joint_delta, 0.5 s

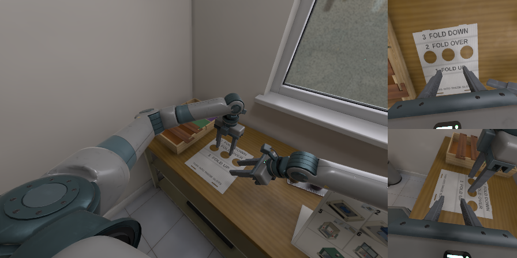R joints 81 24 -100 110 -113 36 9, 554 120 112, 13 69 -71, 99 -13 6, 52. L joints 66 35 -65 94 71 -102 44, 641 218 96, -1 1 -100, -15 -99 0, 67. Torso joints 658. Base. Camera 127 50 654, 63 44 -64, 57 -82 0

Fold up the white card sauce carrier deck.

R413502549532338538669500 L514433489404474519461500 B500500500
